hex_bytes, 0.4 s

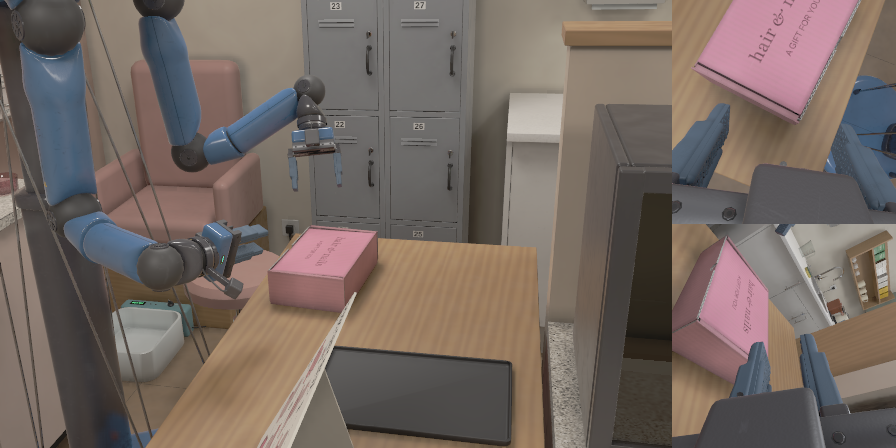R -167 551 1286, 62 14 78, 31 -95 -8, 29. L -62 560 1624, 6 83 -56, -100 7 0, 89. Base. Camera 730, -1 38 93, 100 3 0

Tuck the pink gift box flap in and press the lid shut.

done
